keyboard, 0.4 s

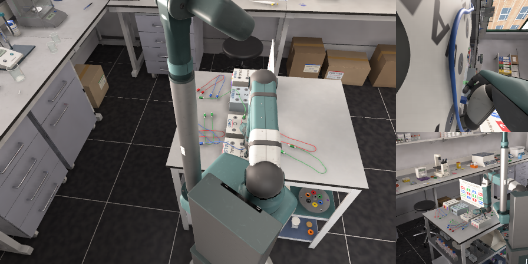R 238 1127 959, 57 65 51, -60 -10 80, 24, tips 17 19 108, 16 72 109, 6 44 76. Base. Camera 1173, -4 76 65, 100 5 0

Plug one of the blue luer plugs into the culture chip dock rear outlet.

> a20 r28 s19 q1 z12 thumb 0 2 1 middle 0 -1 -2
